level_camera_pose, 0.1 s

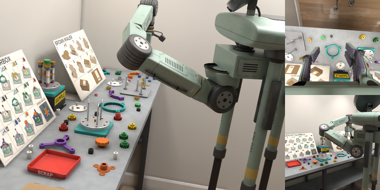R 40 384 1585, 0 100 0, -10 0 -100, 75. Base. Camera 600, 3 31 95, 99 -10 0
R510596646500600500490500400075 B500500500

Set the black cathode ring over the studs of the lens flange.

R510599646500600500483500402035
